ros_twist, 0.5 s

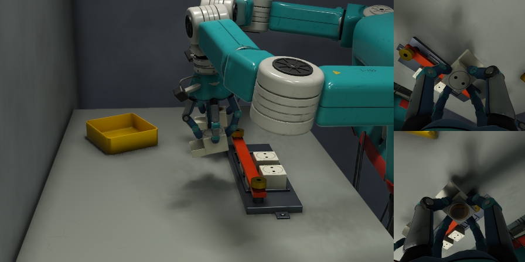R 455 -47 111, 2 0 -100, -100 -1 -2, 40, tips 0 -27 123, 26 0 123, 0 27 123, -27 0 123. L 458 113 115, -6 -6 -100, 99 13 -7, 41, tips 0 27 123, 27 0 123, 0 -27 123, -27 0 123. Base. Camera 448 1200 508, 4 -94 -34, -100 -4 0

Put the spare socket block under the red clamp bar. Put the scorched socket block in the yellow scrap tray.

right_twist: {linear: {x: 0.205, y: -0.073, z: 0.002}, angular: {x: 0.01, y: -0.15, z: -0.18}}
right_gripper: {position: 0.026}
right_thumb: {thumb_x: 0.000, thumb_y: 0.000, thumb_z: 0.000}
right_index: {index_x: 0.000, index_y: 0.000, index_z: 0.000}
right_middle: {middle_x: -0.002, middle_y: 0.000, middle_z: 0.000}
right_ring: {ring_x: 0.000, ring_y: 0.000, ring_z: 0.000}
left_twist: {linear: {x: -0.175, y: -0.154, z: -0.001}, angular: {x: -0.05, y: 0.14, z: 0.00}}
left_gripper: {position: 0.026}
left_thumb: {thumb_x: 0.000, thumb_y: 0.000, thumb_z: 0.000}
left_index: {index_x: 0.000, index_y: 0.000, index_z: 0.000}
left_middle: {middle_x: 0.000, middle_y: 0.000, middle_z: 0.000}
left_ring: {ring_x: 0.000, ring_y: 0.000, ring_z: 0.000}
cmd_vel: {linear: {x: 0.000, y: 0.000}, angular: {z: 0.000}}
